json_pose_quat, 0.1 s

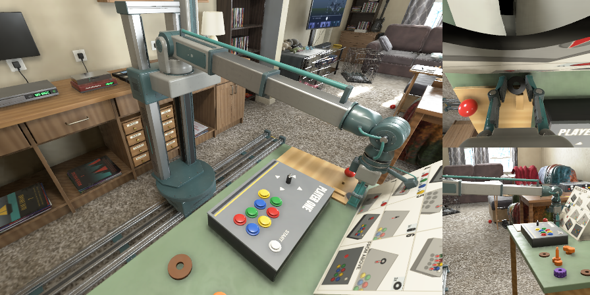R 992 -59 18, 0 0 -100, 0 -100 0, 36. Base. Camera 1004 -672 513, -57 60 -57, 72 69 1
{"arm": {"position": [0.992, -0.059, 0.018], "rotation": [0.002, -1.000, -0.001, -0.001], "gripper": 0.036}, "base": [0.000, 0.000, 0.000]}

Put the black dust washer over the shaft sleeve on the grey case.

{"arm": {"position": [0.988, -0.062, 0.054], "rotation": [-0.001, -1.000, -0.019, -0.013], "gripper": 0.028}}
